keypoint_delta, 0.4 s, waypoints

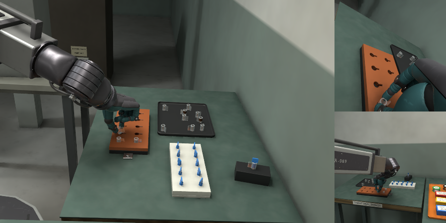R -98 453 756, 7 99 10, 53 -12 84, 0, tips 24 38 122, 22 60 122, 6 29 74, -8 26 66, -19 29 67. Base. Camera 495, 3 46 89, 100 -7 0

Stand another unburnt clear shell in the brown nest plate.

R515503501476499499476502499t500504499i500496499m500500500r499500502l502500498 B500500500
